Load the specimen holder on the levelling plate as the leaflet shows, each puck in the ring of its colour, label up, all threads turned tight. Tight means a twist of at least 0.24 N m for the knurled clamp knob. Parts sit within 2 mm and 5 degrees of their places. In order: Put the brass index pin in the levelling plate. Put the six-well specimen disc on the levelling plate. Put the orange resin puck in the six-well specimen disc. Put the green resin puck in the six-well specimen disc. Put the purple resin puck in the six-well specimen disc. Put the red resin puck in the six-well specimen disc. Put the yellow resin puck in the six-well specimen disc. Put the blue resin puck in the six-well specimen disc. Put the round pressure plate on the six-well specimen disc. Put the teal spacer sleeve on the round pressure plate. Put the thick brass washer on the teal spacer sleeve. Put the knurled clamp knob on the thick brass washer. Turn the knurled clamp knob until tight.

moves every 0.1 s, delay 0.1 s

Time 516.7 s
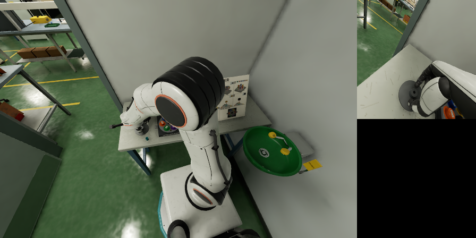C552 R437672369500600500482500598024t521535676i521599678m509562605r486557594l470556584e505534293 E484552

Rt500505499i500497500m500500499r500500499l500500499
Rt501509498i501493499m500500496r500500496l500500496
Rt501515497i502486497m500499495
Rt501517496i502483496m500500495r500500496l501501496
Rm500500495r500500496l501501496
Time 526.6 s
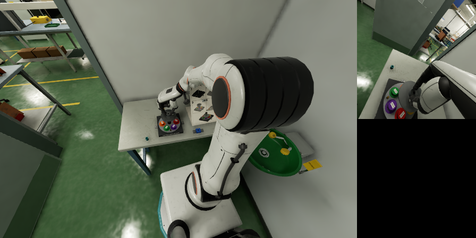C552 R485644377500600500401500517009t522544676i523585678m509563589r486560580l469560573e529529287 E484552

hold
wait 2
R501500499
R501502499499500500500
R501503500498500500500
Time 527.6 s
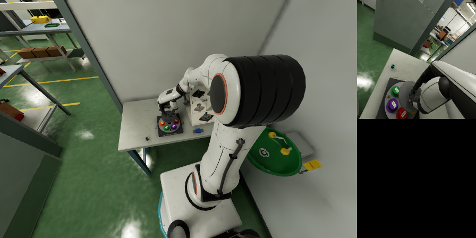C552 R486647377500600498401501517009t522544676i523585678m509563589r486560580l469560573e528530290 E484552

R501504499
R501504499
R501503500
R500502500
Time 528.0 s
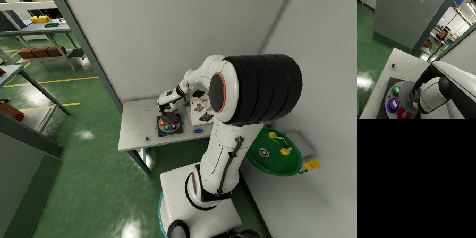C552 R485649377500600498401501517009t522544676i523585678m509563589r486560580l469560573e528530291 E484552

R500501499
R501502499
R501502499
R501502499
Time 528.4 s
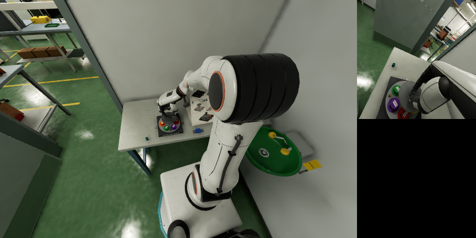C552 R486651377500600498401501517009t522544676i523585678m509563589r486560580l469560573e528530292 E484552

hold
hold
hold
R500502500
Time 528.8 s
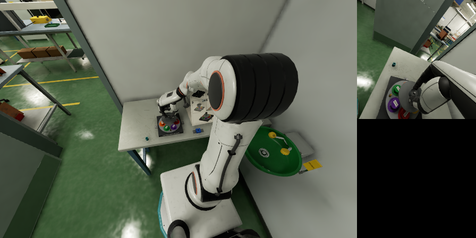C552 R486651377500600498401501517009t522544676i523585678m509563589r486560580l469560573e528530292 E484552

R500507500
R501511499t503520494m500501500r500501499
R501513499
R501513499
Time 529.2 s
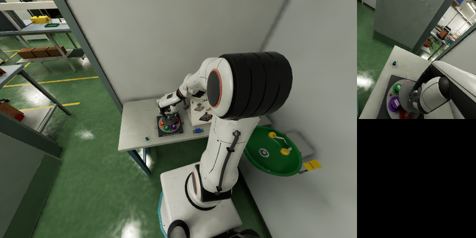C552 R485655377500600498401501517009t522544676i523585678m509564589r486561580l469560572e528531294 E484552

R500511499
R500508499
R501505499
hold
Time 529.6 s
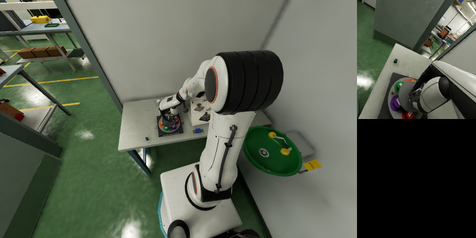C552 R485660377500600498401501517009t523544676i523585678m509564589r486561579l469560572e527532298 E484552

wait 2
R500500500t501510497i501490497
Rt500501500i500499500
Rt500499500i500501500
Rt500499500i500502500
R501500499t500498500i500502500
Rt500498500i500503500
Rt499492500i499511500m500497504r500498505l501497503
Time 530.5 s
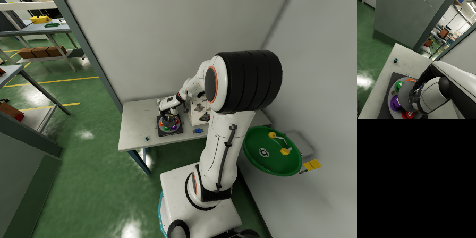C552 R485661377500600498401501517013t523541676i523588679m509564589r486561579l469560572e527532298 E484552

Rt499494500i498512499m500499505l500498504
Rt499498500i499507499m500499511r500496506l501497508
Ri499501500m500501507r500499507l500500505
Ri500498500m500500504l501499503
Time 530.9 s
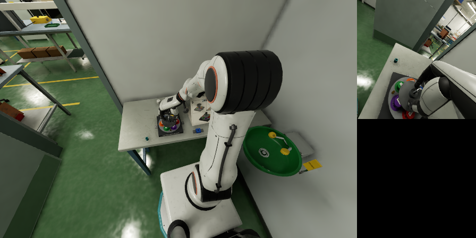C552 R485661377500600498401501517024t522535677i521599678m509562595r486558585l469557577e527532298 E484552

Rm500500503r500500506l500500502
R500494500r500500503l500500502
R500485499i500499500m500500503r500500503l500500502
R495478494500498501500m499500503r500500502l501500502
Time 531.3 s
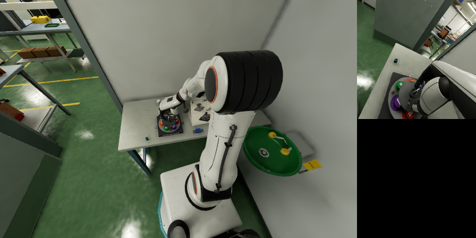C552 R485660377500600498401501517022t522537677i521598678m509562601r486557592l469556581e527531298 E484552

R485475486500495501500m499500503l501500502
R475483478500493501500m500500503l501500502
R467497471500491501500m500500502l501499501
R463509468500489502500
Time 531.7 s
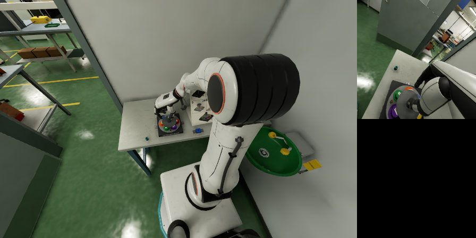C552 R479651372499600499401499510022t522537677i522598678m509562604r486557594l470556584e527530290 E484552

R463514469500489502500
R464515469500490503500
R465515470500490503500
R469515473500491503500
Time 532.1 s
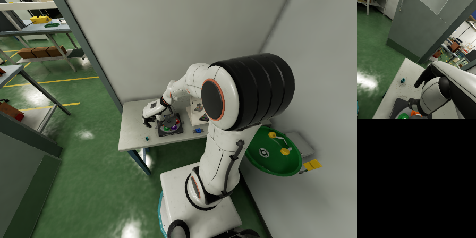C552 R462656359498600499400498494021t522537677i522597678m509561605r486557594l470555584e525530289 E484552

R475514477500493503500
R483512484500495502500
R491511491500497502500
R496508496
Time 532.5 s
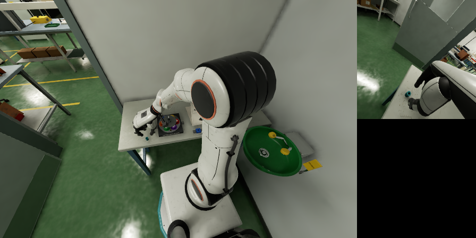C552 R451663349496600499402496483021t522537677i522597678m509561605r486557594l470555584e521531292 E484552

hold
R501501500
hold
hold
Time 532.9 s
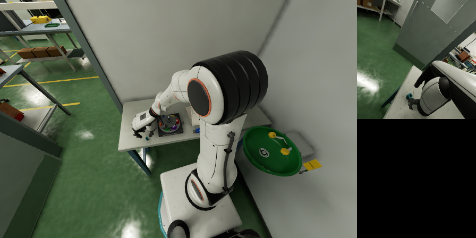C552 R449665348495600499402495482021t522537677i522597678m509561605r486557594l470555584e520531294 E484552

hold
R501505500
R501510500
R501513500
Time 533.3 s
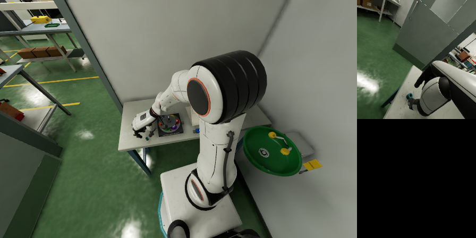C552 R449666348495600499402495482021t522537677i522597678m509561605r486557594l470555584e519531295 E484552

R501512500
R502510500
R501507500
R501503499500500500500
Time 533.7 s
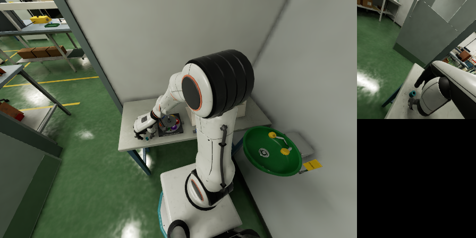C552 R450671348495600499402495482021t522537677i522597678m509561605r486557594l470555584e517533299 E484552

R501500499
hold
hold
Rt500504500i500495500
hold
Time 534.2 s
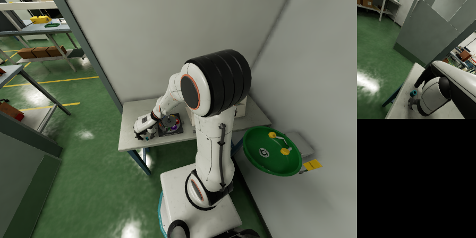C552 R450672348495600499402495482021t522537677i522597678m509561605r486557594l470555584e517533299 E484552

Rt500504500i500495500
Rt500504500i500495500
Rt500504500i500495500
Ri500495500
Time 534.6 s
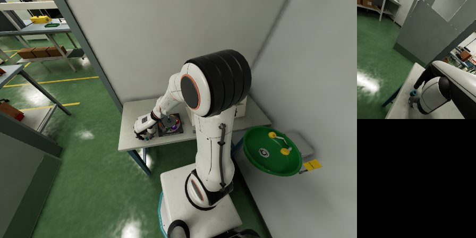C552 R450672348495600499402495482013t522542677i522591678m509561605r486557594l470555584e517533299 E484552

Rt499504500i500495500
Rt499504500i500495500
Ri500494500
Rt500504500i500494500
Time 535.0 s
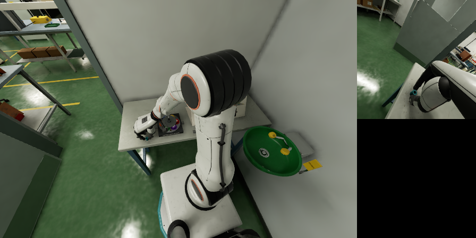C552 R450672348495600499402495482005t521547677i522585678m509562605r486557594l470555584e517533299 E484552

Rt501500500i500498500
R501500500t501507498i501494498m500500498r500500498l500500499
Rt501513496i502488495m500499495r500500496l500500496
Rt502518494i503484493r500500496l501501496
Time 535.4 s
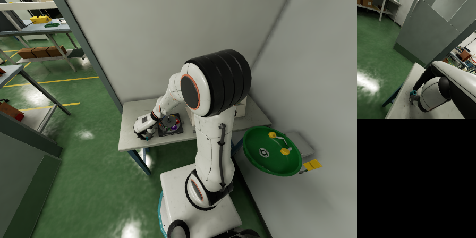C552 R450672348495600499402495482003t521548676i522582678m509562604r486557593l470555584e517533299 E484552

Ri503485494m500500495r500500496l501501496
Rt503518495i503485495m500500495r500500496l501501496
Rt503517495r500500496
Ri502484495m500500496r500501496l500501497
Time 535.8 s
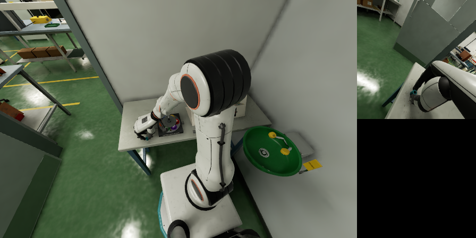C552 R450672348495600499402495482001t521550676i524582678m509561597r486557587l470557578e517533299 E484552

Rt503516495m500500496r500501496l500501497
R503495501
R506489504500501500500m500500496r499501496l500501497
R513482510500504500500
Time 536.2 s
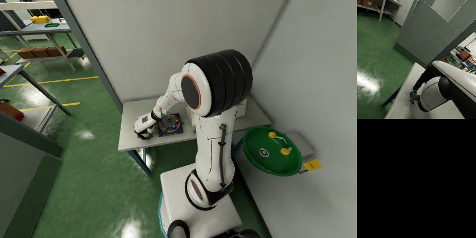C552 R450671349495600499402495482001t521549676i523582678m509562594r486558583l470558575e517533299 E484552

R522477517500506500500m500501497r499502498l500501498
R529475522500508500500
R532475525500509500500m500502498r500502499l500501499
R534475527500509499500
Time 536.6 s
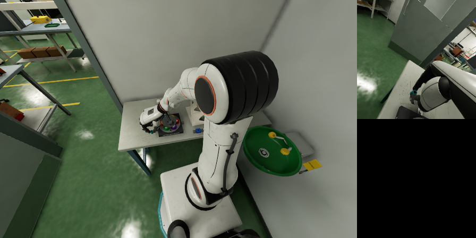C552 R460661357494600500401494492001t521549676i523582678m509563590r486559580l469559572e523531293 E484552

R534475527499509499500
R533475527500509499500
R533476526500509499500
R530479523500508499500
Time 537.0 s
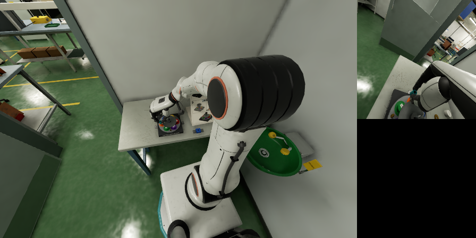C552 R475650368494600501400494506002t521549676i523582678m509564589r486560580l469560572e527529288 E484552

R525484520500507499500
R518490515500505498500
R512495510500503499500t504516495r499501499
R506500504
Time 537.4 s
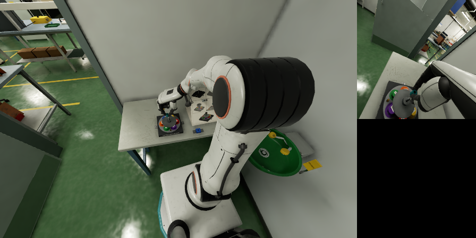C552 R485644376494600501401494515002t521549676i523582678m509564589r486560580l469560572e529529287 E484552

hold
R501500500500500499500
hold
hold
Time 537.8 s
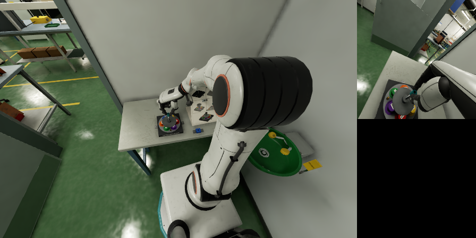C552 R486645377495600500401495516002t521549676i523582678m509564589r485561579l469560572e529529288 E484552

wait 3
R500500500
R500503500
R500505500
R501505500
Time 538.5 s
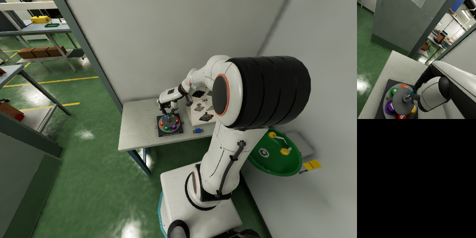C552 R485646377495600500401495516002t521549676i523582678m509564589r485561579l469560572e529529289 E484552

R501504500
R501505499
R500505499
R500505499
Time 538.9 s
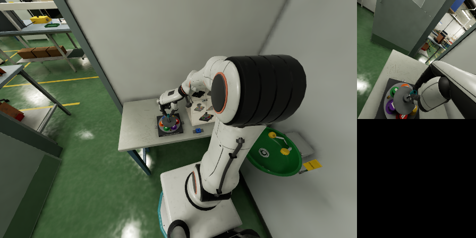C552 R486648377495600500401495516002t521549676i523582678m509564589r485561579l469560572e529530290 E484552

R501505499t505516495
R501504499
R500503500
R500503500
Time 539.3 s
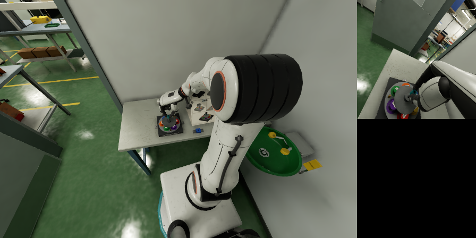C552 R485650377495600500401495516002t523549676i523582678m509564589r485561579l469560572e529530291 E484552

R501503499
R501499499
hold
hold
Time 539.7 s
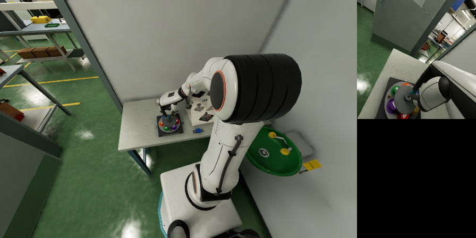C552 R486650377495600501401495516002t523549676i523582678m509564589r485561579l469560572e529530292 E484552

hold
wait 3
Rt502516495
R501500500
R501501500
